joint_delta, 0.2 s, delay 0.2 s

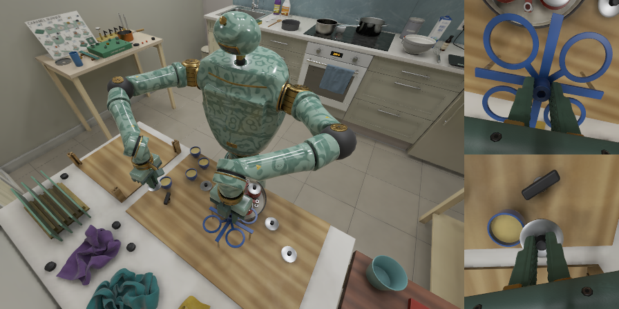R joints 105 31 -104 91 -114 94 -64, 530 -154 89, 1 0 -100, 100 8 1, 12. L joints 116 35 -105 87 135 -102 76, 551 200 174, 2 0 -100, 9 100 0, 20. Torso joints 297. Base. Camera 808 335 773, -60 -31 -74, -46 89 0

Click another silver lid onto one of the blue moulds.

R517536508621491515578488 L579566479732526523673480 B500500500
